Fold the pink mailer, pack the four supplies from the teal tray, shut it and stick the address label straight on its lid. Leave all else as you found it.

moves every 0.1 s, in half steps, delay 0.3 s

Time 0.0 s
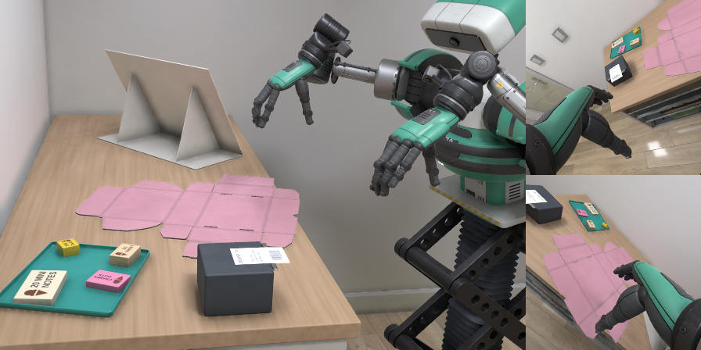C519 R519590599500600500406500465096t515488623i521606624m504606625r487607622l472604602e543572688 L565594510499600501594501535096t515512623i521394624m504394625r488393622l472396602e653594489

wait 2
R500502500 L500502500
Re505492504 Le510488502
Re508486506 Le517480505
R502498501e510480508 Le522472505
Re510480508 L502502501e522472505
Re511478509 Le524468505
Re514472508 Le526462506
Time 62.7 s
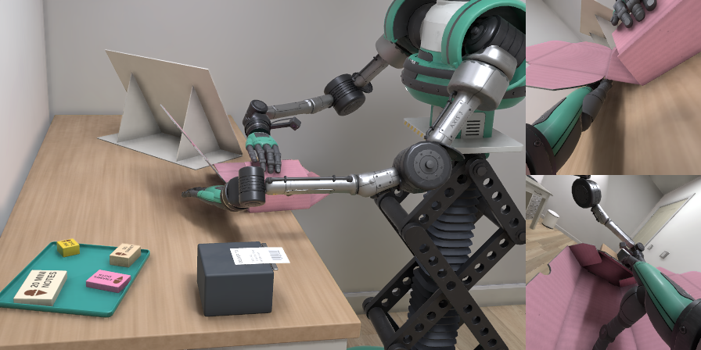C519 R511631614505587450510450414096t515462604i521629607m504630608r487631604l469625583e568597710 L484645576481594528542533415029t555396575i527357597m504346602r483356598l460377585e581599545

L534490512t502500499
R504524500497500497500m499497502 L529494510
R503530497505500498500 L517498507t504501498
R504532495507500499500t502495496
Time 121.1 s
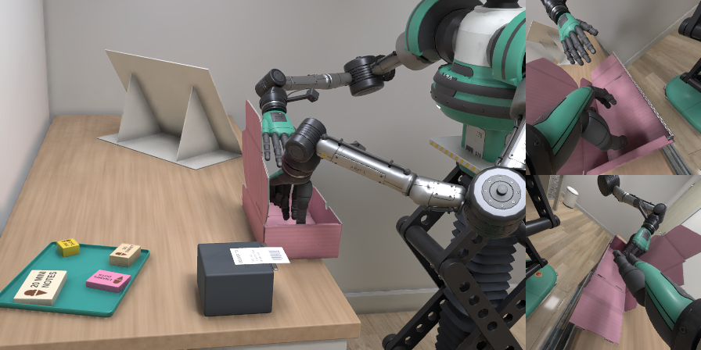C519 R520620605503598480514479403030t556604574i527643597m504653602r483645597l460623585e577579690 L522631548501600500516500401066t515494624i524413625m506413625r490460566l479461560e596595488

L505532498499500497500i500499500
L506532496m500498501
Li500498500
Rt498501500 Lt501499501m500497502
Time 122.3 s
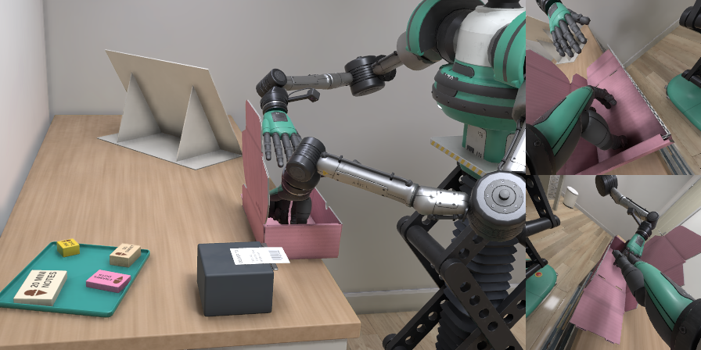C519 R520620605503598480514479403030t557603574i527643597m504653602r483645597l460623585e577579689 L522637548499600502516502401065t514494625i524413626m506414625r490460566l479461560e598596489

L505526498500500496500i500499500
hold
Lm501494502
R524506505498502499500 Li499500500
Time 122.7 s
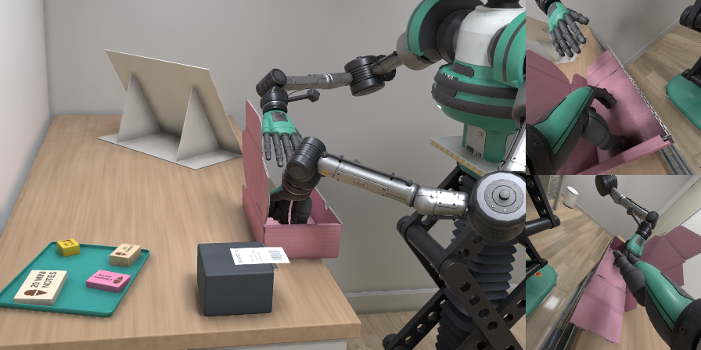C519 R520620605503598480514479403029t555604574i527643597m504653602r483645597l460623585e577579690 L522637548499600501516501401066t514494624i524411626m506414625r490460566l479461560e598596489

R575520518496506500500t500501500 Lm501493502
R622532528494510500500e588426581 Lt503499501i499501500m500493502
R641534532494510500500e583386582 Lt503499501
R623534527494510500500 Lm500492502
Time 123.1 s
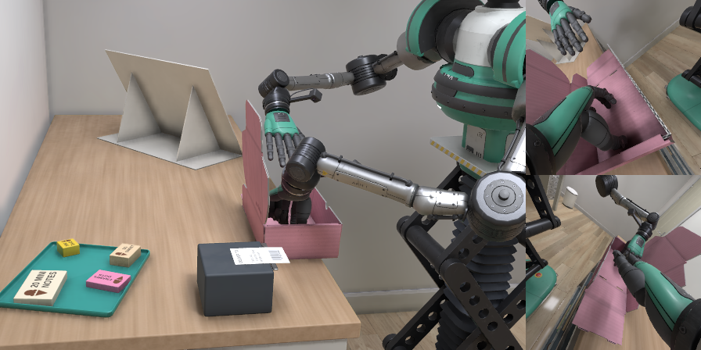C519 R523621606503598479513479403030t556603574i527643597m504653602r483645597l460623585e578579691 L522637548499600501516502401066t515494624i524411626m507414625r490460566l479461560e598596489

R585536515496514498500 Li500501500
R552554504499522497500 Lt504499500
R536580495498538499500 Li500501500m501491502
R518582494500540500500 Lt505499500
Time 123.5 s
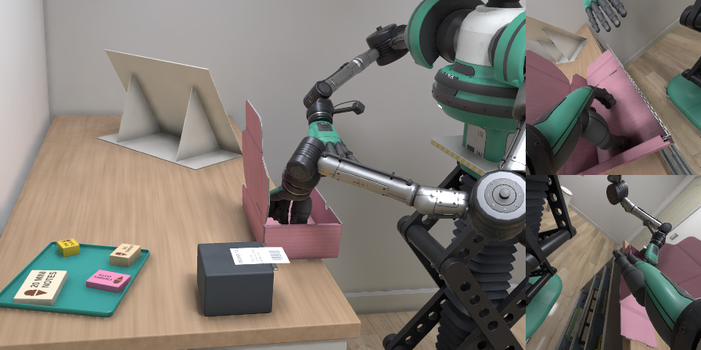C519 R549628612501597475505475403029t556604574i527643597m505653602r483645597l460623585e593559705 L522637548499600501516501401066t514494625i523412625m506414625r490460566l479461560e598596489

R480546496 Lm500491502
R443508503504506500500 Lm500490502
R428490512507496499500 Li501501500
R426484517512494498500
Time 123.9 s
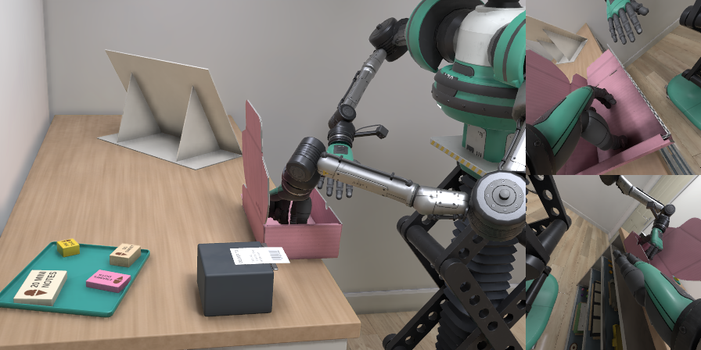C519 R555642611496597475483475405029t556604574i527643597m505653602r483645597l460623585e596556707 L522637548499600501516501401065t514494624i523412625m506414625r490460566l479461560e598596489

R425478515516492498500
R422472505522488498500
R422470490528486496500r497501499 Lm500489502
R427470472531484498500
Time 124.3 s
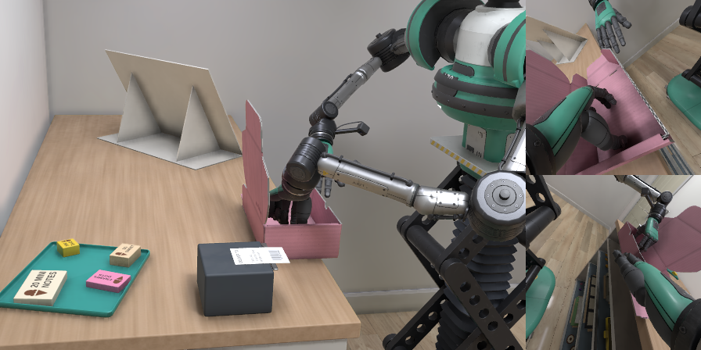C519 R542640614497598480485480403029t556604574i527643597m505653602r484644598l460623585e595563705 L522637548499600501516502401065t514494624i524413625m506414625r490460566l479461560e598596489

R436470456533484498500m498501500 Lt505499501i499500500
R447470446533482498500m498501499
R460472438530480500500m498502498r501500500 Lt506500500m500488501
R481476436527480502500 Lt506500500
